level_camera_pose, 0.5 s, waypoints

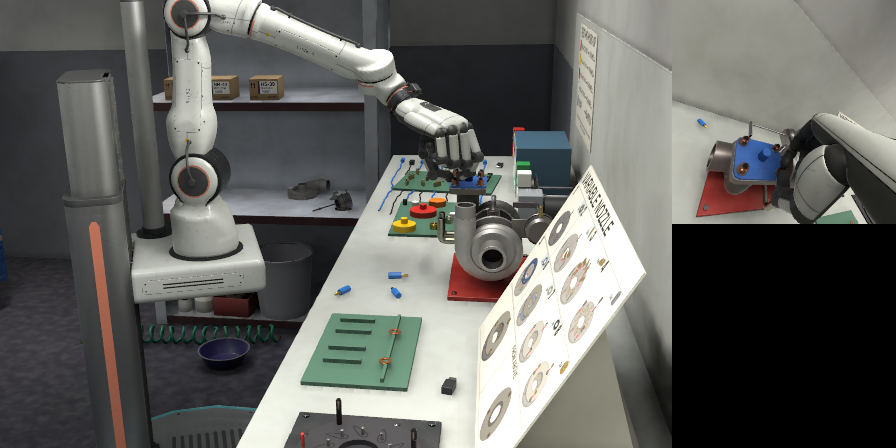R 236 435 1663, 17 98 -14, 76 -22 -61, 0, tips 24 51 155, 26 79 157, 9 62 99, -14 58 89, -30 56 80. Base. Camera 1450, -1 30 95, 100 3 0
R559609666517598486576478439000t500500500i500500500m500500500r500500500l500500500 B500500500

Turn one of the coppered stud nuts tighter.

R559609666507597478534477409001t501508496i502491495m500500496r499501497l500501497
